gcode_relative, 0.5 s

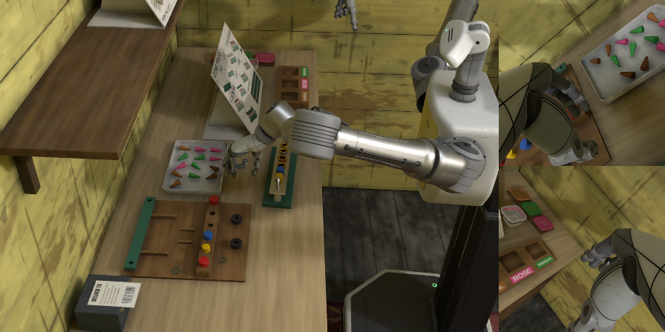R 347 -609 331, 0 0 -100, 42 -91 0, 104, tips 9 -10 133, 25 112 135, 7 113 135, -11 113 131. L 633 30 119, -1 1 -100, -100 -6 1, 42, tips 14 -21 134, 26 -80 136, 7 -80 136, -11 -44 70. Base. Camera 447 1370 1189, 10 -78 -61, -99 -12 0

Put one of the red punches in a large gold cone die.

T1 G91 G1 X-0.2 Y-0.3 Z-0.1
T2 G91 G1 X74.1 Y47.9 Z-29.1 A-0.2 B-0.1 C0.7 S42.9
T2 M100 (ring) 0.0 0.0 1.0
